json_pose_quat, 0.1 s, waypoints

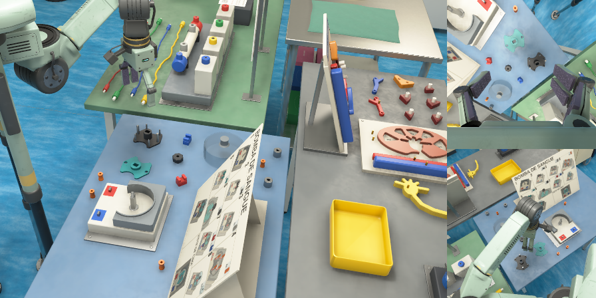R 422 -243 230, 0 0 -100, -6 100 0, 110. Base. Camera 41 -1254 975, 41 63 -66, 86 -50 6
{"arm": {"position": [0.422, -0.243, 0.230], "rotation": [0.001, -0.032, 0.999, 0.000], "gripper": 0.110}, "base": [0.000, 0.000, 0.000]}

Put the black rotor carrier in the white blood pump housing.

{"arm": {"position": [0.447, -0.200, 0.160], "rotation": [0.001, -0.158, 0.987, 0.000], "gripper": 0.057}, "base": [0.000, 0.000, 0.001]}
